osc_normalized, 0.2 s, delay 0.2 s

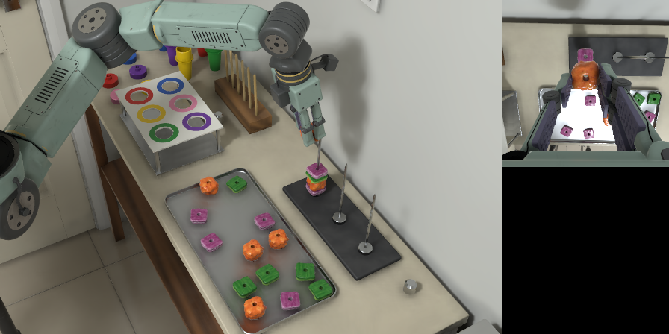R 805 26 213, 24 5 -97, 20 -98 0, 34. Base. Camera 421 -857 1049, 21 68 -70, 95 -30 -1

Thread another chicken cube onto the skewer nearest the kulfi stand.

[0.059, 0.014, -0.011, 0.000, 0.000, 0.000, 0.49, 0.000, 0.000, 0.000]
